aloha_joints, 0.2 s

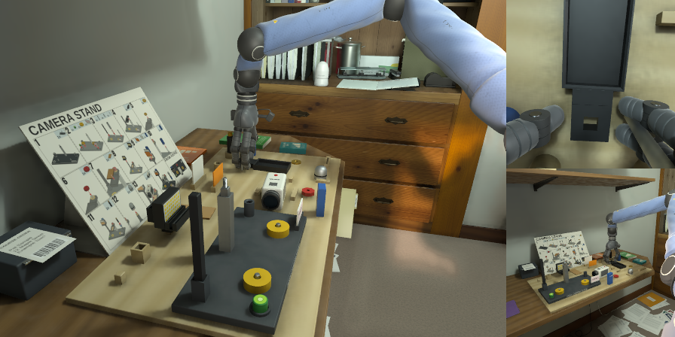R joints 29 125 -51 98 -68 27 42, 321 -925 35, 2 1 -100, 78 63 2, 54, tips 0 -39 176, 15 38 178, -15 37 177. Torso joints 413. Base. Camera 913 -4 461, -51 -77 -39, -83 56 0
[0.506, 2.175, -0.886, 1.718, -1.184, 0.479, 0.738, 0.35, 0.000, -0.039, 0.176, 0.015, 0.038, 0.178, -0.015, 0.037, 0.177, 0.413, 0.000, 0.000, 0.000]

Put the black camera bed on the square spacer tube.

[0.505, 2.174, -0.888, 1.718, -1.182, 0.479, 0.734, 0.29, 0.000, -0.034, 0.176, 0.015, 0.033, 0.178, -0.015, 0.034, 0.178, 0.413, 0.000, 0.000, 0.000]
